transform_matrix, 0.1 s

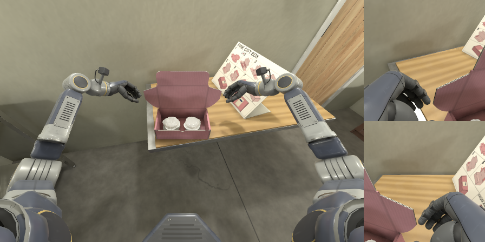R 629 -221 945, -2 66 -75, 100 4 1, 27, tips 15 25 124, 21 67 125, 4 68 125, -12 68 122, -28 70 109. L 629 215 945, -2 -66 -75, -100 4 0, 27, tips 15 -25 124, 21 -66 125, 4 -67 125, -13 -68 122, -27 -70 110. Base. Head 0 49. Camera 112 0 1365, 66 0 -75, 0 -100 0
right matrix: -0.032 0.999 -0.020 0.629 0.748 0.037 0.662 -0.221 0.663 0.006 -0.749 0.945; gripper: 0.027; thumb: 0.015 0.025 0.124; index: 0.021 0.067 0.125; middle: 0.004 0.068 0.125; ring: -0.012 0.068 0.122; little: -0.028 0.070 0.109
left matrix: -0.030 -0.999 -0.022 0.629 -0.748 0.037 -0.663 0.215 0.663 -0.003 -0.749 0.945; gripper: 0.027; thumb: 0.015 -0.025 0.124; index: 0.021 -0.066 0.125; middle: 0.004 -0.067 0.125; ring: -0.013 -0.068 0.122; little: -0.027 -0.070 0.110
base: 0.000 0.000 0.000
head: -0.001 0.852

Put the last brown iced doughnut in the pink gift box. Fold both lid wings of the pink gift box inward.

right matrix: 0.000 1.000 -0.003 0.654 0.656 0.002 0.755 -0.217 0.755 -0.001 -0.656 0.946; gripper: 0.026; thumb: 0.015 0.026 0.125; index: 0.021 0.067 0.126; middle: 0.004 0.068 0.126; ring: -0.012 0.067 0.122; little: -0.027 0.070 0.109
left matrix: -0.004 -1.000 0.002 0.653 -0.656 0.001 -0.755 0.209 0.755 -0.004 -0.656 0.945; gripper: 0.022; thumb: 0.015 -0.031 0.124; index: 0.021 -0.063 0.125; middle: 0.004 -0.066 0.125
